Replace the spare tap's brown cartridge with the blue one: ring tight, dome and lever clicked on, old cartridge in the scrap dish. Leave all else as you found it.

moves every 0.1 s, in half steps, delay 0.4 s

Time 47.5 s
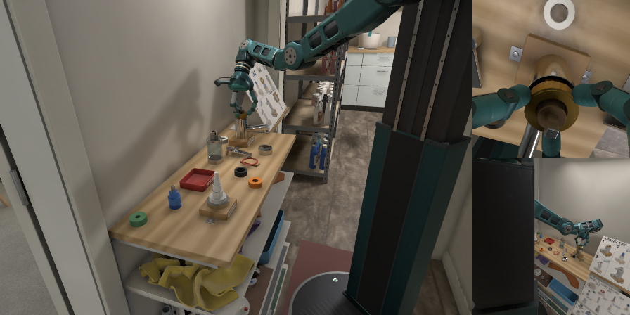C525 R501588539500600500545500589042t500471651i526515651m475515652e549531500

R501496502t500515494i481489491m520489491
R501498502t500505499i493496498m507496498
R501498502500502500500t500499500i501500500m499500500
R501500502500508500500t500499500i501501500
R501500502500536500500t500499500i501501500m499501500
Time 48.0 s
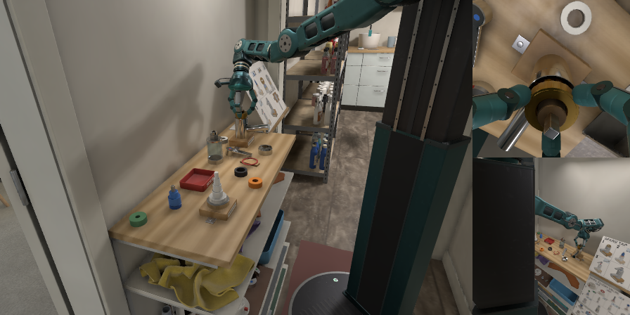C525 R501588539500600500525500597042t500471651i526515651m475515652e545521504

R500502500500566500500t500499500i502501500m499501500
R501502498500584500500t500500499i501501500
R501500498500596500500t500500499
R501500498500604500500m500500499
R501500498500606500500
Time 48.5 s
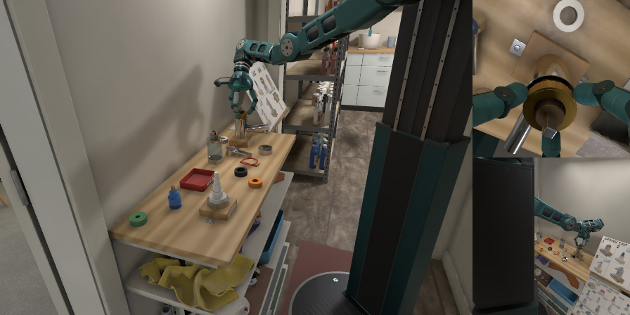C525 R501588539500600500542500591047t500467652i527516652m472516652e547524503

R501502498500608500500
R500502500500608500500
R499500498501606502500
R499500498500606500500
R499500498500588500500
